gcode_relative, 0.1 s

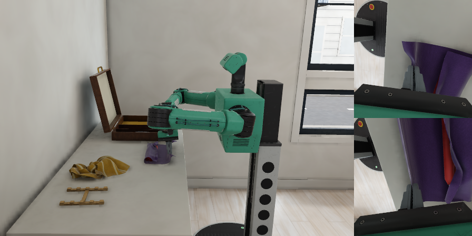R 411 -187 54, -10 1 -99, 99 0 -10, 2. L 413 -6 52, -10 -1 -99, 99 1 -10, 2. Base. Camera 405 1667 686, -2 -97 -25, -100 1 2

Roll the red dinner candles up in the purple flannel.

T1 G91 G1 X7.7 Y-0.3 Z6.7 A-0.1 B1.6 C0.0 S4.3
T2 G91 G1 X7.8 Y0.3 Z7.2 A0.0 B1.6 C0.0 S4.9
